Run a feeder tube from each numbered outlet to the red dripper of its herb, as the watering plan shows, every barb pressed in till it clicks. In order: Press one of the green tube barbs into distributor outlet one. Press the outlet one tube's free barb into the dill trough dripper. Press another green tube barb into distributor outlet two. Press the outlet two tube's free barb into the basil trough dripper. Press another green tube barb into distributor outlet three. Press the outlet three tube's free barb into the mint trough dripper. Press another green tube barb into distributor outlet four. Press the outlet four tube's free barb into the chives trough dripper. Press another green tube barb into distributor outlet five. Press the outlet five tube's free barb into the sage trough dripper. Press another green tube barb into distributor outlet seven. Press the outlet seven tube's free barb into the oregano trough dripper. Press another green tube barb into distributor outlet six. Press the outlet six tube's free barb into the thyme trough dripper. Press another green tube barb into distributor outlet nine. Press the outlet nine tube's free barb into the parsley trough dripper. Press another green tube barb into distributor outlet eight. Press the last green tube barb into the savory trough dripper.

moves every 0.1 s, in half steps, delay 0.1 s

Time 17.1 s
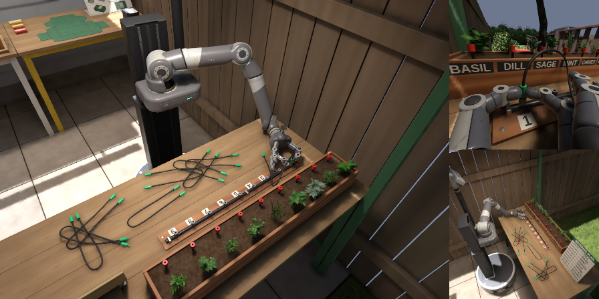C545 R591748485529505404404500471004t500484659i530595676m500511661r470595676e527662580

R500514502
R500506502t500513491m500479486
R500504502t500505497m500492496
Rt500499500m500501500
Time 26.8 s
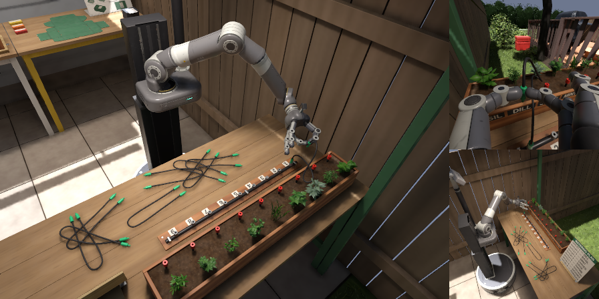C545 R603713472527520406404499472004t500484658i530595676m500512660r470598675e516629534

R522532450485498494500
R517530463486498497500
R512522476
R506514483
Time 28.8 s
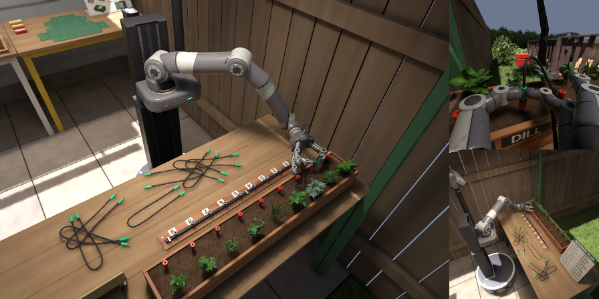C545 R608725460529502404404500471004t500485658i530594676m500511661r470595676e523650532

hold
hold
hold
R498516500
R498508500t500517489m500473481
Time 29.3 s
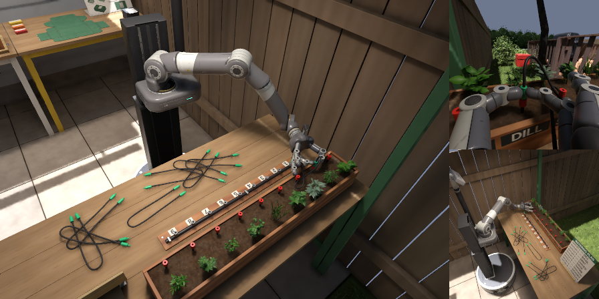C545 R608725460529502404404500471004t500485658i530594676m500512661r470595677e523650532

R498504500t500511493i500508496m500481487r500508496
Rt500500497i500520489m500497495r500520488
Rt500492500i500520488m500509499r500520488
Rt500490500i500516490m500511499r500516489
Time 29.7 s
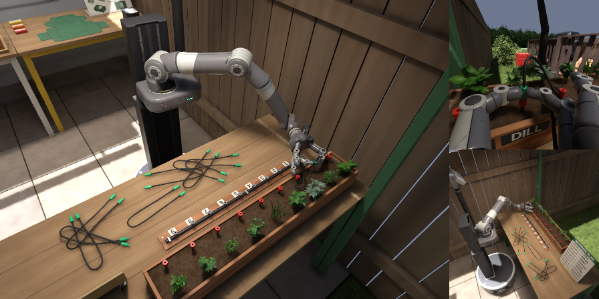C545 R608725460529503404404499471005t500484657i530607670m500512660r470606670e523649532

R498504501t500490501i500514489m500512501r500515489
R497500505t500495501i500511492m500506501r500513489
R495496513t500499500m500502500r500511490
R493488521m500499500r500504496
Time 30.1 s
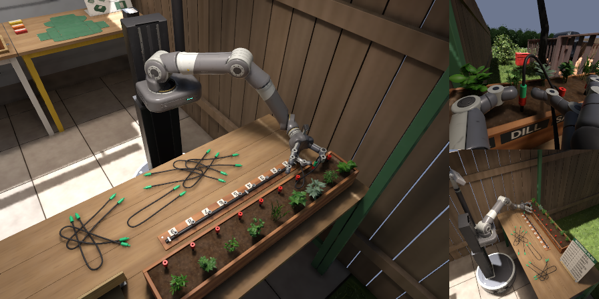C545 R607726461529503404404499471025t500475658i530623658m500523660r470625657e523649533

R492470525506500501500r500500501
R490454526512500503500
R482442533518502504500r500497503
R477438544525502508500
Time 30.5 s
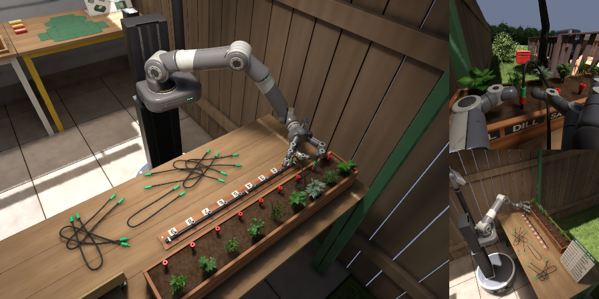C545 R605719467529509405404499471024t500475658i530624657m500522660r470626656e519635534

R471444561531500509500
R464456576535502510500r500502498e446408502
R458470591538502513500e446418502
R453482596540502511500e444424503
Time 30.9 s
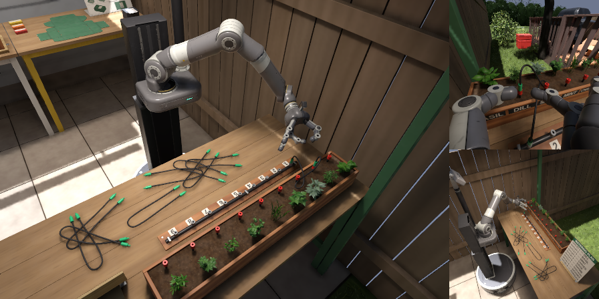C545 R598708482527533410404500471023t500475658i530624657m500522660r470622659e507614535

R443494585539500501500
R435506567538500488500
R427518540542498479500
R424524519549494476500
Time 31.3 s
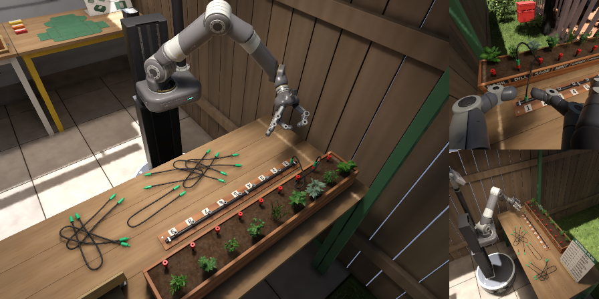C545 R585708499531557423405512471023t500475658i530624657m500522660r470622659e492599534

R421528502551490477500
R423530496548488478500
R426532493543488483500
R429532488540486489500e423478461
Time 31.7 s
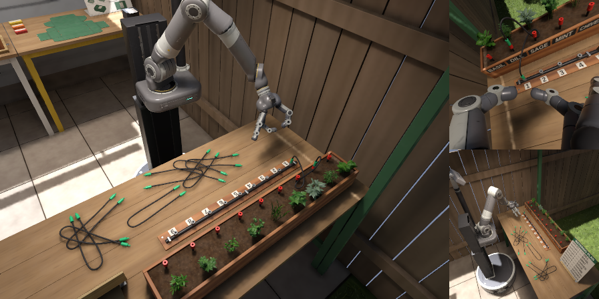C545 R569715501547572449412539473023t500475658i530625657m500522660r470622659e472588529

R430536484536484496500e433486460
R427538477534484504500e443494464
R433538480530486511500e462496479
R445532481525490514500e491496504
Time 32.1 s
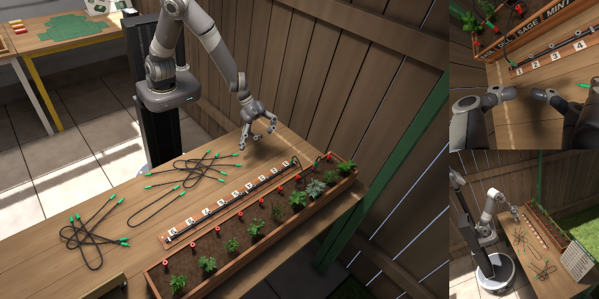C545 R553723497552581474415546475023t500475658i530625657m500522660r470622659e460586521

R459526484519498515500
R474518490514506511500
R481512494508510510500
R481512492508514510500e540498550
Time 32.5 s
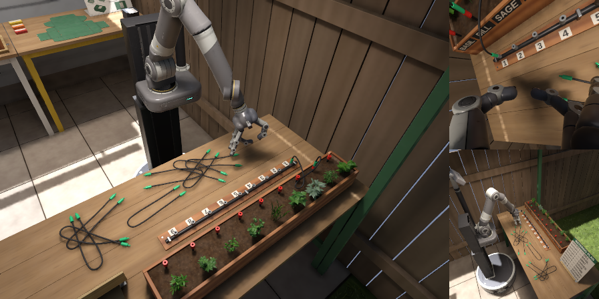C545 R545728495544588485411541481023t500475658i530625657m500522660r470622659e465585529

R485510492508516510500
R485512492506520510500
R485512494508524510500
R483512494508526510500
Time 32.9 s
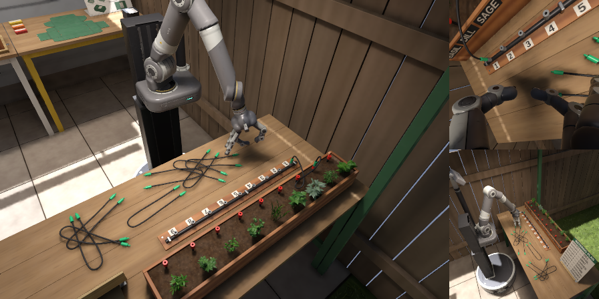C545 R542730493536592485407536496023t500475658i530625657m500522660r470622659e473585539

R481514492510530511500
R478518489513540513500
R476520488515548516500
R478522489517552516500
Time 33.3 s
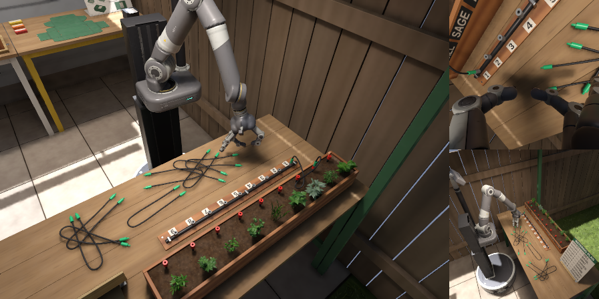C545 R537733492524596486407527525023t500475658i530625657m500522660r470622659e483589548

R476524486517554514500
R477526484517556514500
R478526487518558512500
R482524490516558512500
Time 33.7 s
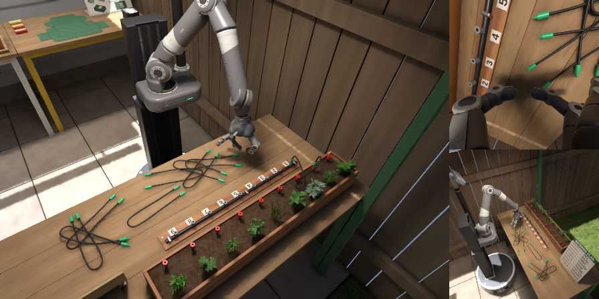C545 R531739489509599493425511565023t500475658i530625657m500522660r470622659e495597551

R482524490514556509500
R484526490513556507500
R486528491513556507500
R488528491511554505500e543548500
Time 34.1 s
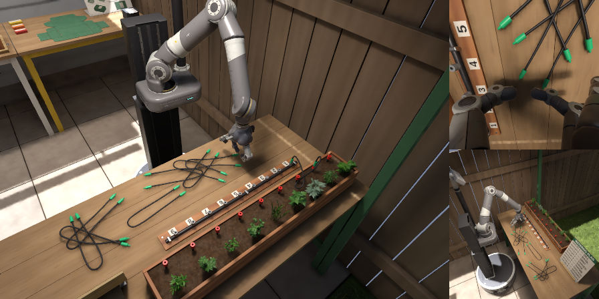C545 R527744487501600502461498592023t500475658i530625657m500522660r470622659e504607550

R489530493510544502500e545552510
R493530496506528499500e535546508
R497526497502516499500
R498514500500508500500
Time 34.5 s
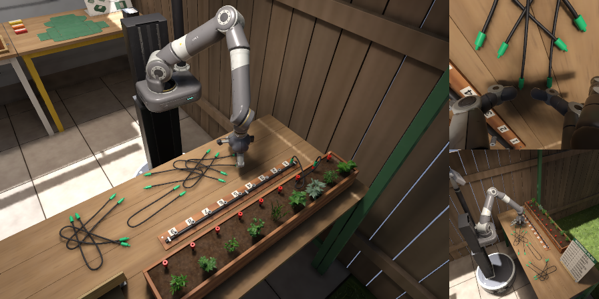C545 R526751486501600509489491599023t500475658i530625657m500522660r470622659e512616552

R498502500500502500500
hold
hold
R502502500500498508500e516522518
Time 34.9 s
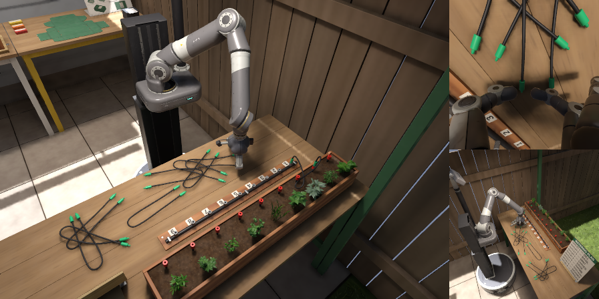C545 R525752486501600509491491599023t500475658i530625657m500522660r470622659e512616551

R504504501498496516500e532546538
R506506501498496518500e535556543
R504506501498496518500t500503500m500497500e532558540
R500516498t500503499i500499501m500496498r500502498e526554529
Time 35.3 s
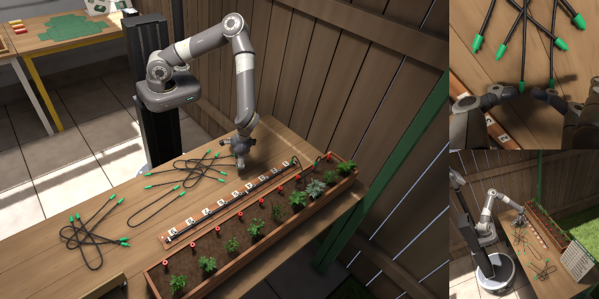C545 R526753486490599508490491599023t500475658i530625657m500522660r470622659e519628560

R500528500t500503500i500501500m500498500e521546517
R500530500t500503499i500498502m500495498r500501499e515536508
R500526500500500500500t500502500i500500499m500498501r500503497e510524500
R500518500t500504500m500496501e505512497
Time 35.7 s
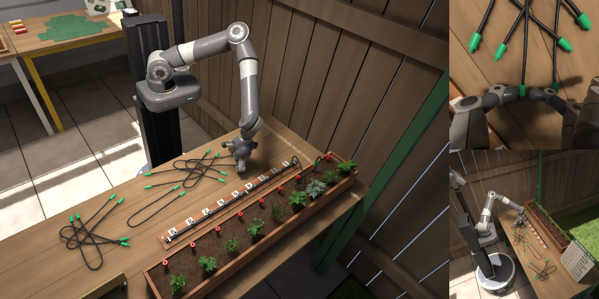C545 R526758486487599507489491599016t500479657i530624658m500518659r470621660e523636562

R500510500i500502498m500497502
R500504500t500504501m500496501
Rt500504500m500495500
Rt500504500m500495500
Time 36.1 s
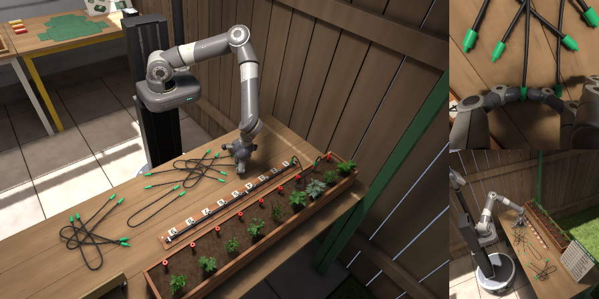C545 R526760486487599507489491599009t500482658i530621660m500514660r470621660e523637562

Rt500502499i500503497m500495498
Rt500507495i500499500m500486491r500501499
Rt500513491i500496503m500478484r500497503
R498492500t500515490i500494505m500475482r500493505
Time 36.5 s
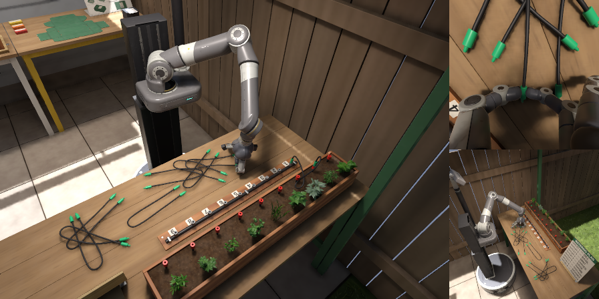C545 R526760486487599507489491599005t500484658i530619662m500512660r470620661e523637562

R498482500t500516491i500494504m500475483r500492506
R500472500i500496503m500474483r500492506
R500468500t500516490i500496503r500492505
R500480500i500494504m500474482r500493505
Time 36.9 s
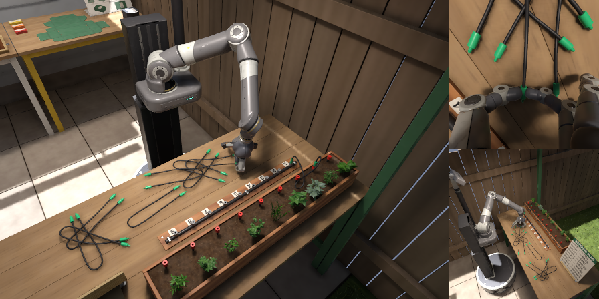C545 R526756486487599507489491599004t500485658i530611668m500512660r470612668e521633563

R498494500i500497502r500496503
Rr500496502
Ri500499500r500501500
R498494500
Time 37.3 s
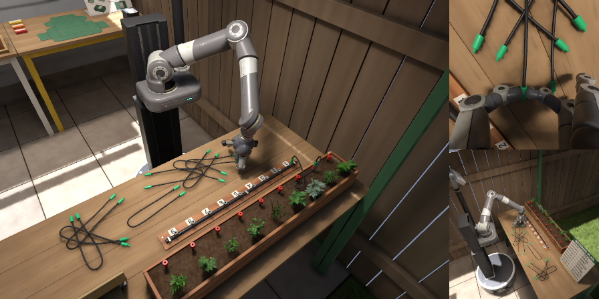C545 R526754486487599507489491599004t500485658i530608670m500512660r470604673e521633563

R493466496504498501500i500498501
R487430495506496501500i500495503
R479396493508494500500
R479372495510492500500
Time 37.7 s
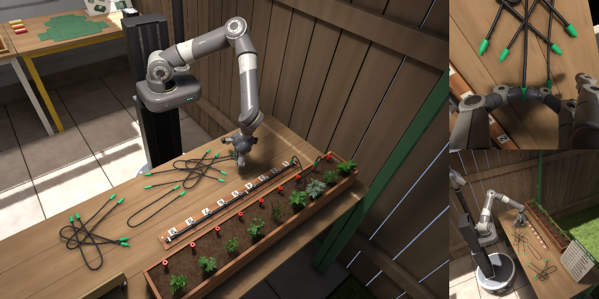C545 R524743485486599510487488599004t500485658i530604672m500512660r470606671e516623562

R481358495508490502500
R484354496505488503500
R488354499506488501500
R489354502506488501500
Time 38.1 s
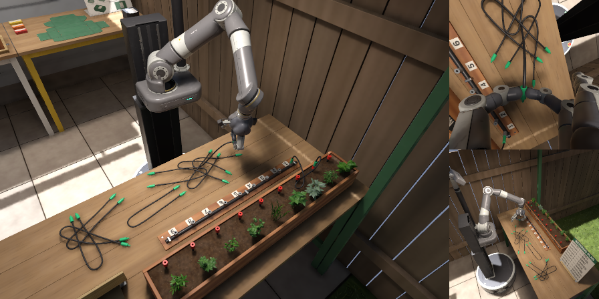C545 R520712484486598513479484597004t500485658i530601674m500512660r470607671e503604563

R491352502503486503500
R495352503501484502500
R501354506500484500500
R503356507497484497500
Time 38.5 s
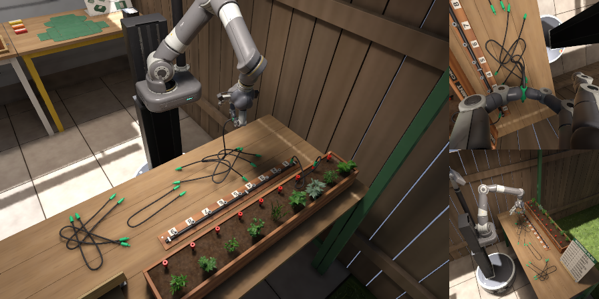C545 R518680485485598512468483593004t500485658i530601674m500512660r470607671e487591565

R506354512493484494500e423454503
R511354515492484492500e422458500
R516354518490484489500
R520354519487482487500
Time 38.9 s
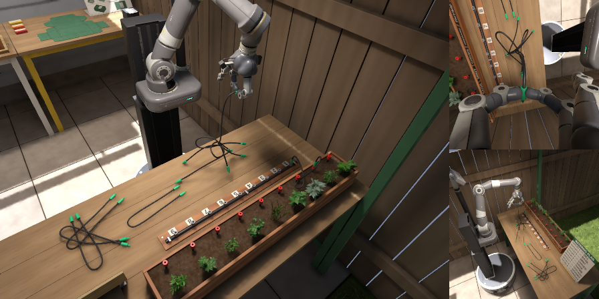C545 R520647487490599504456492590004t500485658i530601674m500512660r470607671e469581566

R522356521485480484500
R523360526488478483500
R528372529490476483500
R532394532491474484500
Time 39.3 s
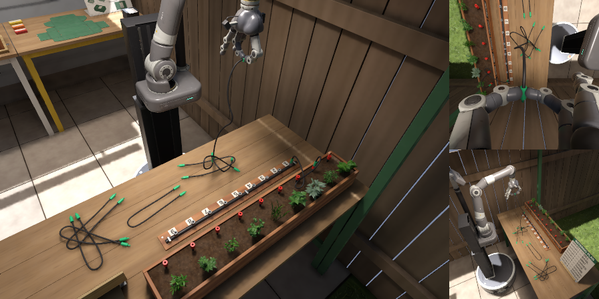C545 R525616492504600493443508582004t500485658i530601674m500512660r470607671e457577564

R531442534496474491500
R527496535500474500500
R525556541506474508500
R524602549513474515500
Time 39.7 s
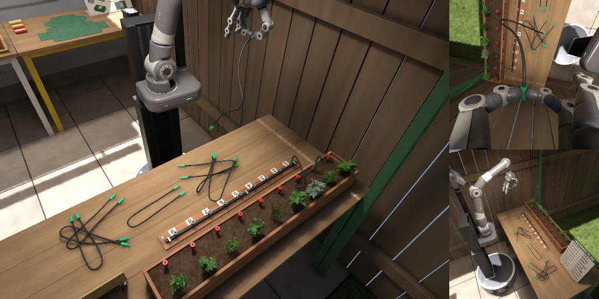C545 R532608499510599492428512568004t500485658i530601674m500512660r470607671e455577564

R519624550512476519500
R516634547512480519500
R512636544510482519500
R510636535509484516500
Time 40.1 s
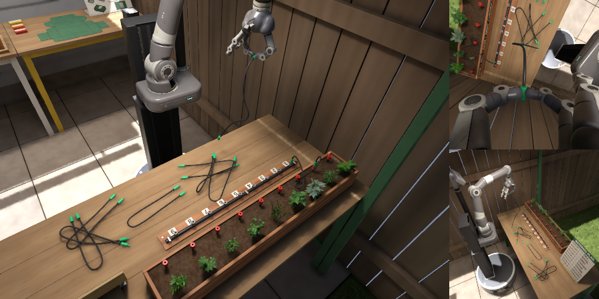C545 R535637511495600503417495555004t500485658i530601674m500512660r470607671e462579569

R510638529505486514500
R509638523502490509500
R507632512498494500500
R505624503494496488500
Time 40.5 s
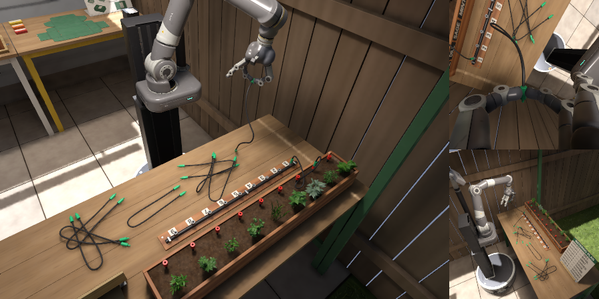C545 R537668517485599505413484547004t500485658i530601674m500512660r470607671e473584575

R504618499490498479500
R507612496488500473500
R508606494486500470500
R508600492485498468500
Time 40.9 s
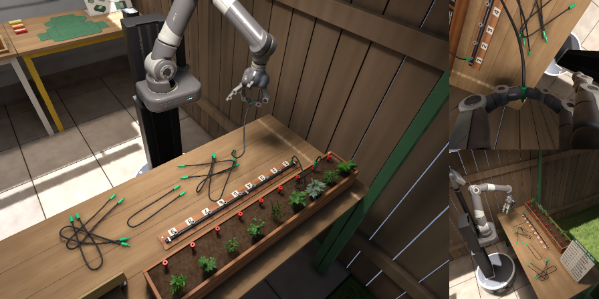C545 R539695516499600499411500546004t500485658i530601674m500511660r470607671e474586579

R511594490483498467500
R511588490485500468500
R509574488486500472500
R509562486489498475500
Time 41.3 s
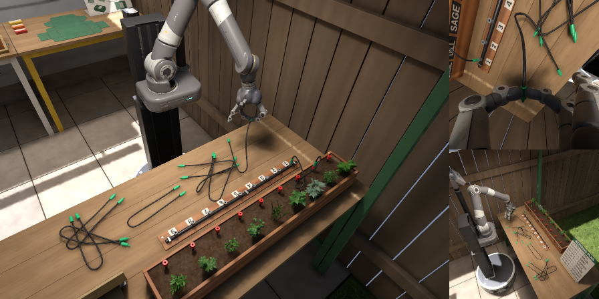C545 R541717514521597489413524544004t500485658i530601674m500511660r470607671e476586577

R509550486490498479500
R512538484493498484500e511500453
R514532485494496488500e518506459
R523526471488490497500e532514468
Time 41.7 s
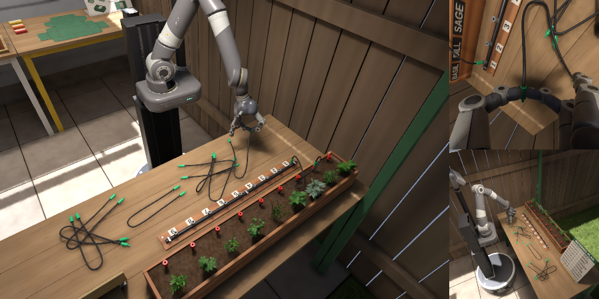C545 R544728511534593484416537540004t500485658i530601674m500511660r470607671e479587566

R535520455481480504500e543522483
R548514443469468509500e548530495
R551510440460462511500e539526484
R540504454466470506500e517510461
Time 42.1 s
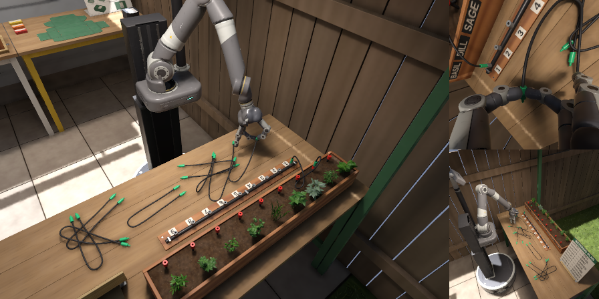C545 R552733500533590473409538516004t500485658i530601674m500511660r470607671e489593563

R527500465473480502500e496496437
R523498472475482500500e489496432
R527496473475482500500e498502448
R528502468467480499500e509512451
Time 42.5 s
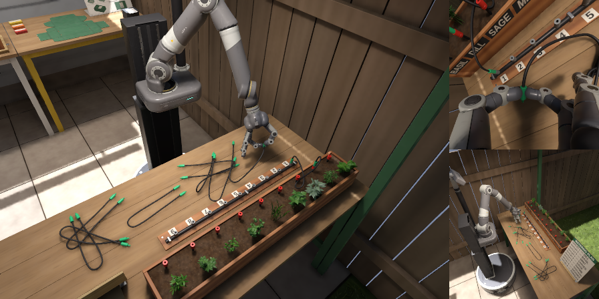C545 R558734492536584460407536492004t500485658i530601674m500511660r470607671e490593551

R533506456458476496500
R538510453453478491500
R537512455449482488500
R533514463450490486500
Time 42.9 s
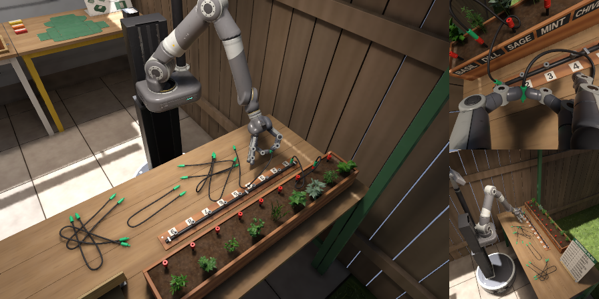C545 R566735482546567442412532466004t500485658i530601674m500511660r470607671e498601544

R530516470452498487500
R524520475450510493500
R521522480447520500500
R520524486447524508500
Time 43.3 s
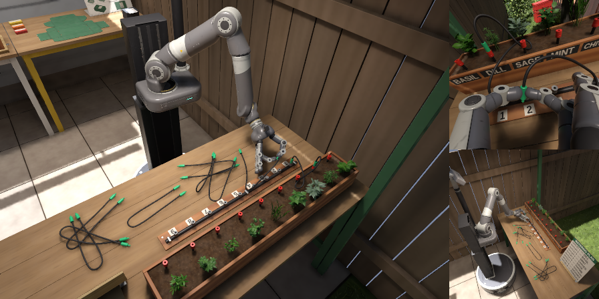C545 R572738475548539422413522457004t500485658i530601674m500512660r470607671e515621552

R515524489452526511500
R510520492461522509500
R507514497471518510500
R502508499482512506500
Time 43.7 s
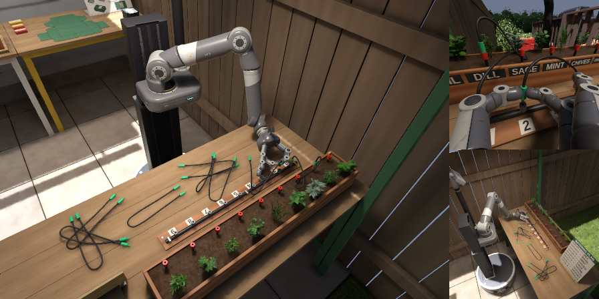C545 R575742472532514406405502468004t500485658i530601674m500512660r470607671e525643562

hold
hold
hold
hold
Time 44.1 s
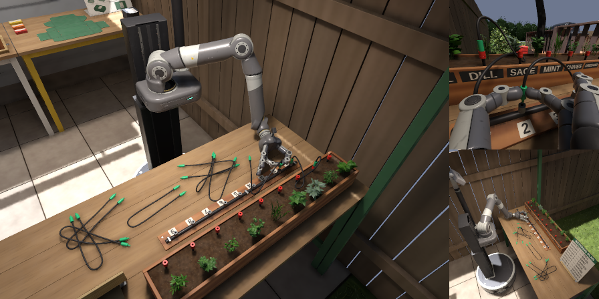C545 R575743472528510405404499471004t500485658i530601674m500512660r470607671e526645563

R500500500
hold
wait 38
R500506498498500500500
R502510499496500499500
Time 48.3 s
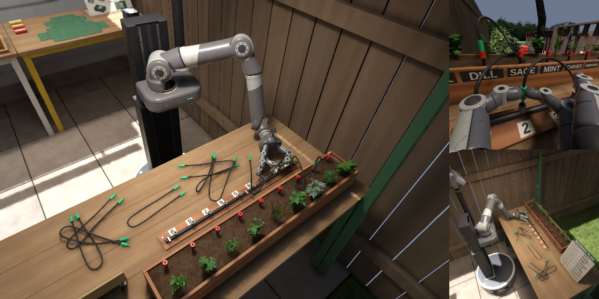C545 R575743472528509405404499471004t500485658i530601674m500512660r470607671e526646563

R502512500
R500510500
R498508500
R498510500498500500500
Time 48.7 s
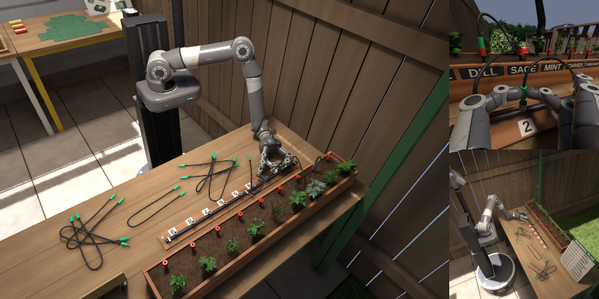C545 R575746472528508404404499471004t500485658i530601674m500512660r470607671e527649564

R500514502496500499500
R499516504494500499500t500515491i500499500m500474481
R499520504
R499524504498500500500
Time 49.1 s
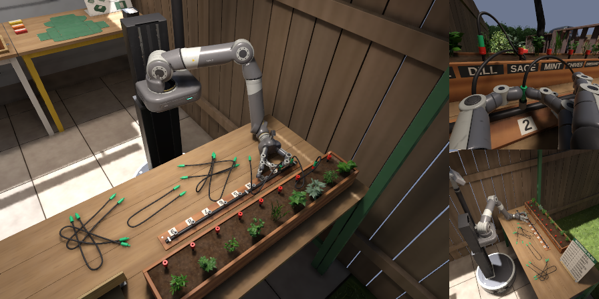C545 R575747472529504404404499471004t500485658i530600674m500512660r470607671e528654565

R497528503t500516490i500497501m500474482
R500532502
Ri500496501
R498526501
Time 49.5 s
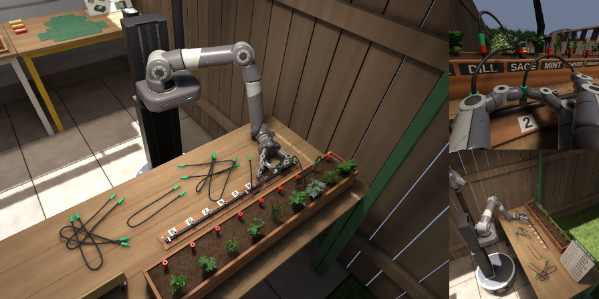C545 R575748472529502404404500471004t500485657i530597675m500512660r470607671e528656565

hold
hold
R498516501
R498508501t500512493i500499501m500480487
R498504501t500504498i500500501m500492496r500501500
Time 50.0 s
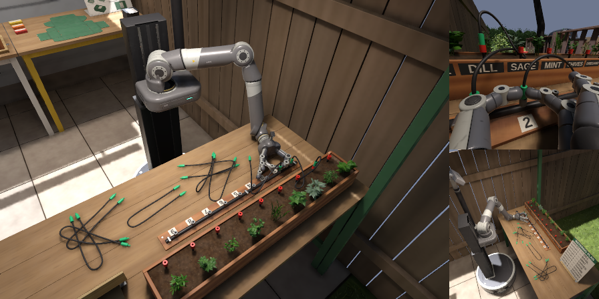C545 R575748472529503404404500471004t500485658i530595676m500512660r470607671e528655565

Rt500499500i500500499m500501500
Rt500498500i500500499m500502500
R500504500t500497500m500503500r500500501
R500502502t500496500i500501500m500504500r500498502
